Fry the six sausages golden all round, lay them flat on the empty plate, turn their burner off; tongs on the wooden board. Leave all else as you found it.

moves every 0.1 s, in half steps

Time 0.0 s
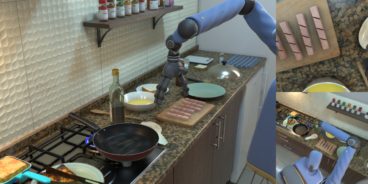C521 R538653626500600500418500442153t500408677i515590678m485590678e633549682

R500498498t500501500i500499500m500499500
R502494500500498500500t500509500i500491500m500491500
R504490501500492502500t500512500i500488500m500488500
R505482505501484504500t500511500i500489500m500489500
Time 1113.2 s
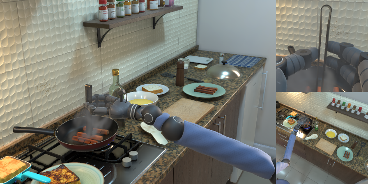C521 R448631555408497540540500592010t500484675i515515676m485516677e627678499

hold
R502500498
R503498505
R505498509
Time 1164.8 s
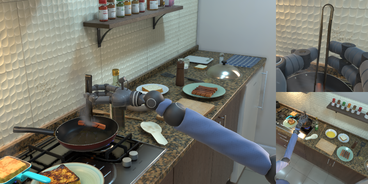C521 R449621559405501532532500595015t500483675i515519676m485520678e624676499

R571438512497504494500e516510512
R582436517
R588442522499504496500
R591460527499504496500
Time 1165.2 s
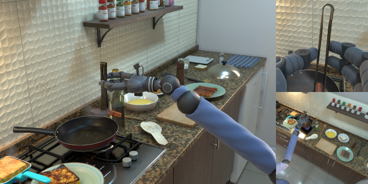C521 R466609563406505534534500594015t500483675i515519676m485520678e629679501

R595474531
R600490538500504498500e554526518
R603498543e560528520
R601504546500504500500e560528518
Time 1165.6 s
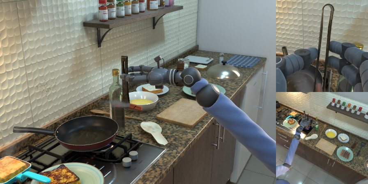C521 R487607571407507536536500593015t500483675i515519676m485520678e640685503

R596506550502504500500e558526520
R589504557502504500500e555520526
R584506564502504500500e554516536
R579506573502504498500e550510545
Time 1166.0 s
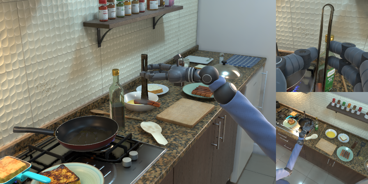C521 R507608584408506539539499592015t500483675i515519676m485520678e652690509

R572508579504504499500e547506551
R569506584504504499500
R565508586504502499500
R563506587504502499500
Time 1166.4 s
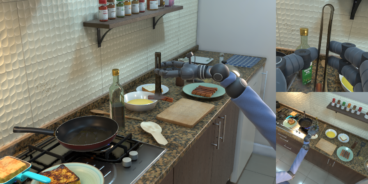C521 R522611602409506542541496591015t500483675i515519676m485520678e662691520

R565506588504504499500
R565506588505504497500
R565506588505504497500
R564506590505504497500
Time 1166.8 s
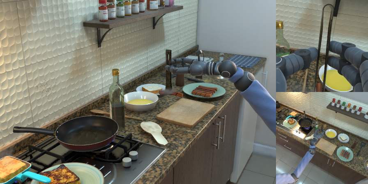C521 R535613622411507544544492590015t500483675i515519676m485520678e672690532

R565506588504504499500e549488557
R565506588504504499500
R563506585505504497500t500509497i500492498
R563504587505504497500
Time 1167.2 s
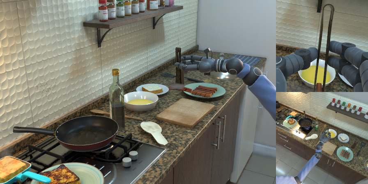C521 R549615642412507547546489588015t500482675i515519676m485520678e682687543

R565506588504504499500
R565508586502504498500
R565510586502506500500
R563516583
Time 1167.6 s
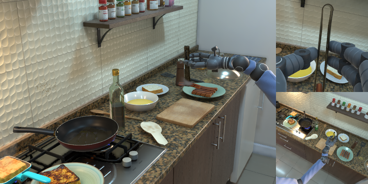C521 R562618662413506549548487587015t500482675i515519677m485520677e690684552

R561524581499504504500
R562530579495504507500
R560538577492504511500
R560544575492504513500
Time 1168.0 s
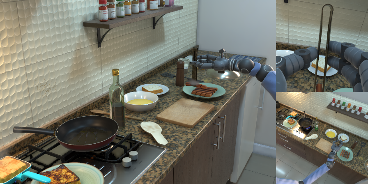C521 R575625681414503551551492586015t500482675i515519677m485520677e696682556

R555548568492504511500
R542552550493504507500
R526554530495502505500
R512550512
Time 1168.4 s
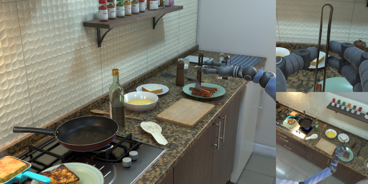C521 R584637693415500552552500585015t500482675i515519677m485520677e698682556

R507538505
R506522503
R506512503t500508497i500494498m500494498
Rt500503499i500498499m500498499
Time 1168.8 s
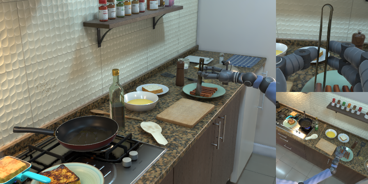C521 R585644694415500552552500585015t500482675i515519677m485520677e699683554

R500498498t500499500i500501500m500501500
Rt500498500i500502500m500502500
Rt500498500i500502500
hold
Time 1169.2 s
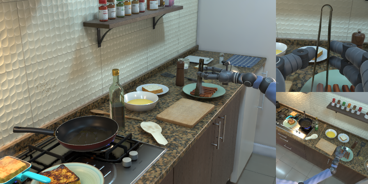C521 R585644695415500552552500585023t500478676i515522677m485524678e699683554

hold
Rt500502499
R503494496t500503499m500497499
R503486496i500499500
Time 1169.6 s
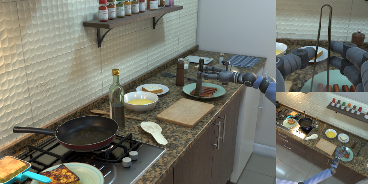C521 R586644694415500552552500585024t500477676i515523677m485525678e699683554

R502474498t500504498i500498499m500496498
R505456497
R509444491m500495498
R527438482t500504499i500498499m500495499
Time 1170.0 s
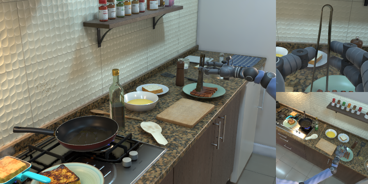C521 R586637694415500552552500585023t500478675i515522677m485524677e699682556

R544438472t500499501i500501501m500499500
R544452472t500501500i500499500m500498500
R533468478t500505499i500497500m500496499
R514484488t500507498i500496499
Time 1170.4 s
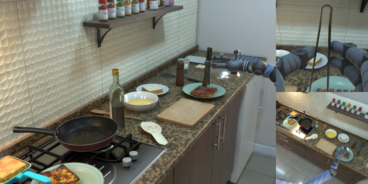C521 R595626689415501552552500585024t500477676i515522677m485525678e705682556

hold
R500496498t500504499
Rt500502500i500498500m500497500
Rt500501500i500499500m500498500
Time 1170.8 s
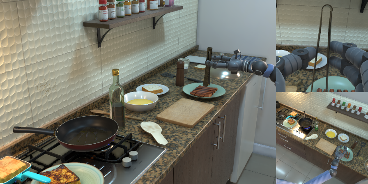C521 R595627689415500552552500585023t500478676i515522678m485524678e705682556

Rt500501500m500499500
R503494496t500501500i500499500
Rt500501499i500501500
Rt500501499
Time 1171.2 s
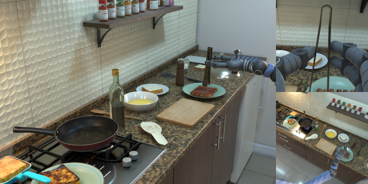C521 R595626689415500552552500585026t500476677i515523678m485525678e705682556

Rm500498499
hold
Rt500503499i500498500
R499494494500498498500t500507498i500496499m500494499
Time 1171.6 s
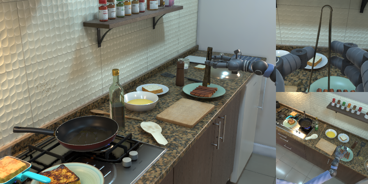C521 R595626689415500552552500585028t500475677i515524678m485526678e705682556

R495494489499494496500t500512497i500492498m500490498
R488494482497488490500t500515495i500490497m500487497
R482492473497482481500i500490497
R476490466495476477500t500510496i500490497m500490497
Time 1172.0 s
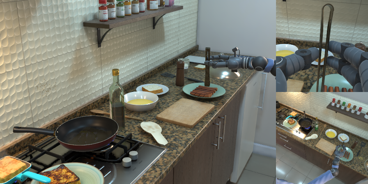C521 R592626684410510543543497590012t500484674i515518677m485519677e709678562

R473490464495472475500i500491498
R471492464496472473500
R471492464494472473500t500508498
R471490462494472473500t500509497i500492497m500493498
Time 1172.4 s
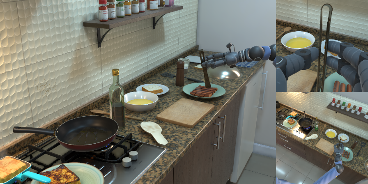C521 R585626677407529525524494597011t500484675i515517677m485518677e715665579

R471488464494472473500
R471490464494472473500
R471492464494472473500
R469494461496470473500e495398580
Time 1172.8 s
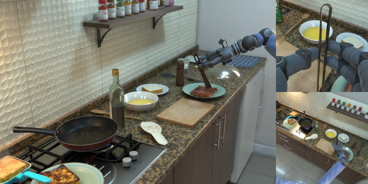C521 R578626668412547505503495600011t500484675i515517677m485518677e714648595

R467496461498470473500e503388579
R469502461500472474500e502386573
R469508461502474474500e491390563
R469514463504474474500e482396554
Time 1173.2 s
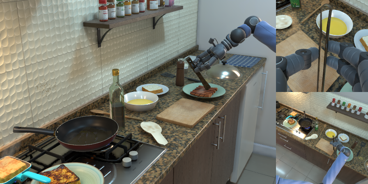C521 R572628661422562490485496599011t500484675i515517677m485518677e714625610

R470518466505476477500e478408543
R472522468507478479500e471418536
R474526468509478481500e456440526
R472528466511476481500e443456518
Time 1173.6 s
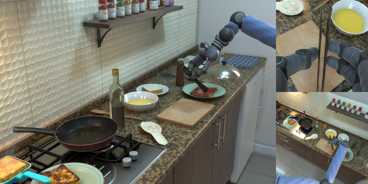C521 R566635655435574482468495595011t500484675i515517677m485518677e708608618

R472528466511478481500e443456516
R472524470508480483500e449450515
R478524473508482483500e454448514
R478524471510482483500e450448513
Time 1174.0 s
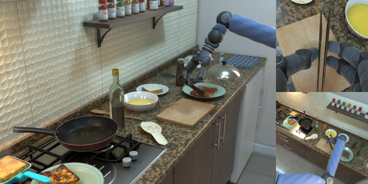C521 R560643648451584478452494587011t500484675i515517677m485518677e698598621

R478522473510482483500e446452509
R478522473508482485500e445454506
R476524470508482485500e441454504
R476526470510482483500e435454501
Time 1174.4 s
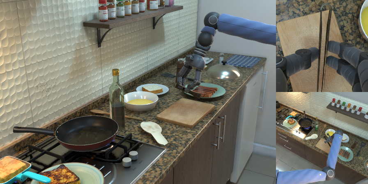C521 R555650643464590478440495580011t500484675i515516677m485518677e688587623

R474528468511482481500e430456496
R472532466511480481500e418452495
R470534466511478479500e411450488
R478538473510482483500e423464487
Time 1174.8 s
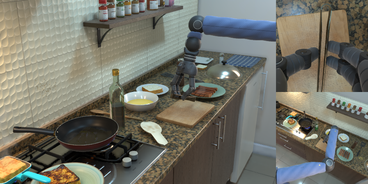C521 R549658636480596480428499569011t500484675i515516677m485518677e672576622

R487544480508488489500t500508497e447482489
R498544488t500503499i500497499m500497499e473492494
R501538494t500499500i500501500m500501500e484492498
R502530498502500500500t500498500i500502500m500502500e486496498
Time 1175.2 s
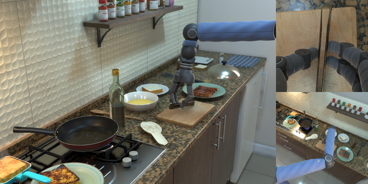C521 R549668635484597482425500567015t500482676i515518677m485519677e666572621

R501524496t500498500i500502500m500503500e490502497
R501518496e488500498
R500510498t500500499i500500499m500501500e488498498
Rt500489500i500510500m500510500e490496499
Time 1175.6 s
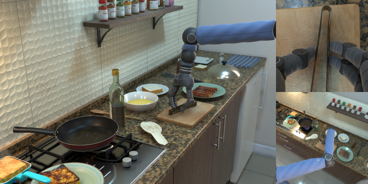C521 R548672635484597482425500566023t500478676i515522678m485523678e665571621

Rt500482500i500517500m500517500
R503496496t500481499i500518499m500517499
Rt500488500i500510500m500510500
Rt500498500i500502500m500501500
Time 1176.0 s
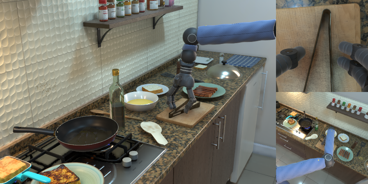C521 R549672635484597482425500567059t500458676i515539678m485540678e665571621

Rt500503501i500498501m500497501
Ri500497500m500496500
hold
Rt500501500
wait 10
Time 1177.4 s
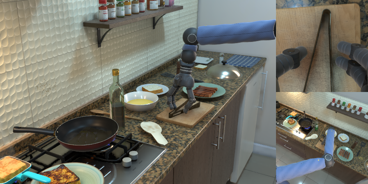C521 R548672635484597482425500567053t500462677i515537678m485537678e665571621

R501474496e492486499
R501450494e496464499
R500424484497502504500e505446507
R500412470493506507500t500503500i500497500m500496500e521456509
